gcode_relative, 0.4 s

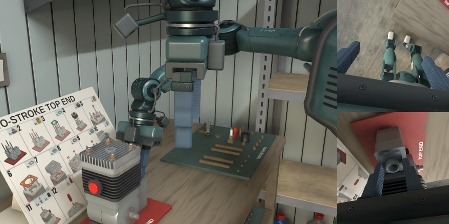R 529 -143 112, 10 29 -95, -94 34 0, 33. L 357 179 359, 0 0 -100, 0 -100 0, 110. Base. Camera 307 642 516, 16 -94 -29, -99 -17 0

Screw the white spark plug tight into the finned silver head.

T1 G91 G1 X-25.4 Y-48.4 Z18.7 A-1.8 B0.1 C14.3 S33.0
